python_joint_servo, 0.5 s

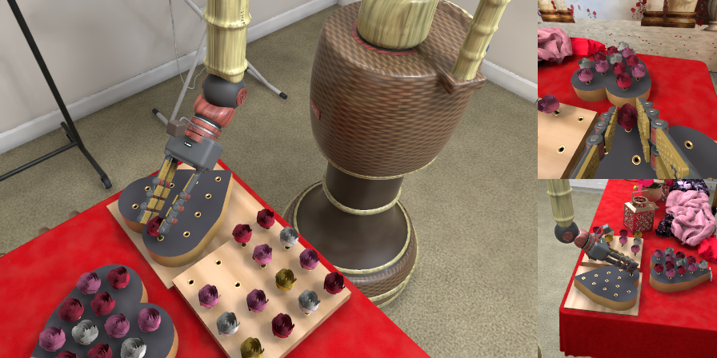R joints -14 29 43 100 151 51 4, 625 259 103, 63 55 -55, 66 -75 1, 29. Torso joints 248. Camera 561 750 747, -19 -62 -76, -96 29 0
arm.servo_j([-0.249, 0.506, 0.758, 1.749, 2.637, 0.882, 0.063])
arm.gripper.move(0.029)
torso.move(0.248)

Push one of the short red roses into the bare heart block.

arm.servo_j([-0.248, 0.523, 0.762, 1.736, 2.640, 0.885, 0.058])
arm.gripper.move(0.024)
